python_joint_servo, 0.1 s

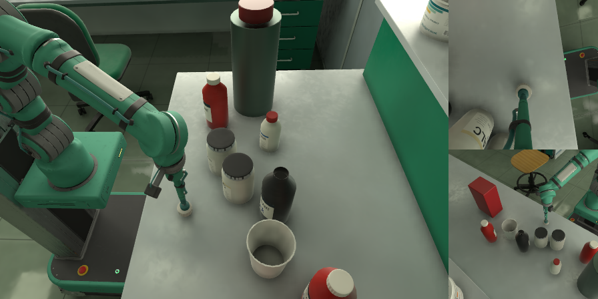R joints 22 5 17 98 -20 71 -128, 500 -180 22, -1 1 -100, -100 6 1, 0. Torso joints 437. Camera 668 -566 746, -7 63 -77, 100 5 -5
arm.servo_j([0.389, 0.088, 0.289, 1.718, -0.342, 1.243, -2.242])
arm.gripper.move(0.000)
torso.move(0.437)

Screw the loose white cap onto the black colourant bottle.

arm.servo_j([0.388, 0.087, 0.299, 1.727, -0.333, 1.218, -2.233])
